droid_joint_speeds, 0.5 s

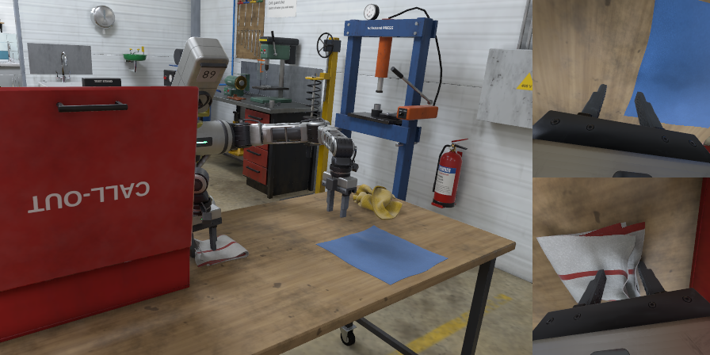R joints 81 40 -82 100 -94 88 58, 451 -143 16, 0 9 -100, 2 -100 -9, 56. L joints 101 48 -100 78 98 -90 -59, 521 302 82, 1 0 -100, 100 1 1, 51. Torso joints 293. Base. Camera 1470 -650 573, -78 55 -28, 56 83 5

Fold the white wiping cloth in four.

[-0.02, 0.00, 0.02, 0.01, 0.01, -0.04, 0.01, 0.71, 0.00, 0.00, 0.00, 0.00, 0.00, 0.00, 0.00, 0.54, 0.000, 0.000, 0.000, 0.000]
